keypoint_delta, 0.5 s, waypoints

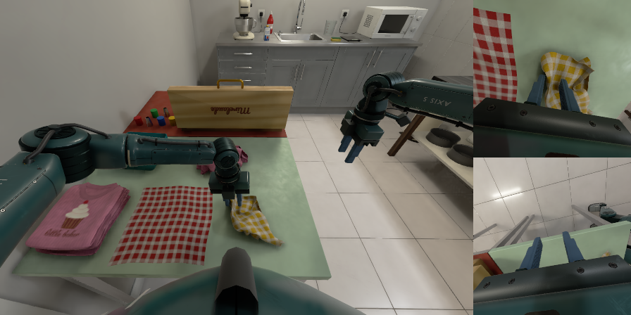R 339 379 423, -1 100 -1, -1 -1 -100, 40. L -10 503 331, 9 100 -1, 99 -9 -7, 28. Base. Head 0 43. Camera 1349, 0 68 73, 100 0 0

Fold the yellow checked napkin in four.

R500500500 L518434517477506494479497509 B500500500
